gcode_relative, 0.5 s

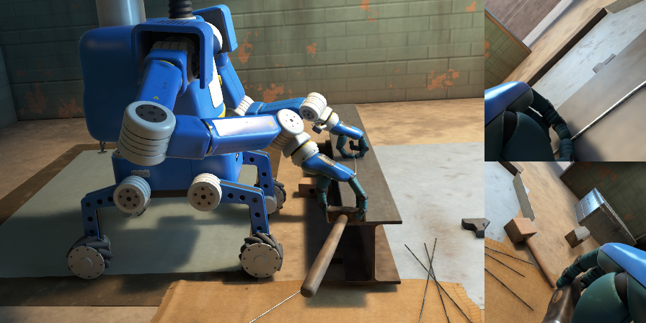R 452 -399 278, 10 -15 -98, 92 -35 15, 56, tips 14 13 124, 24 78 125, -2 90 126. L 537 168 195, 14 0 -99, -99 -3 -14, 0, tips 17 -38 105, 20 -52 107, 7 -44 63. Base. Camera 379 -1467 784, -12 94 -33, 99 10 -8

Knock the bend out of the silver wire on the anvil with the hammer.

T1 G91 G1 X0.0 Y0.0 Z0.0 A0.0 B0.0 C0.0 S41.3
T2 G91 G1 X-1.2 Y-84.0 Z-0.1 A0.0 B0.0 C7.1 S0.0
T2 M100 (thumb) -0.8 -1.4 -0.9
T2 M100 (index) -0.1 1.4 -0.4
T2 M100 (middle) 0.0 -1.0 -0.9
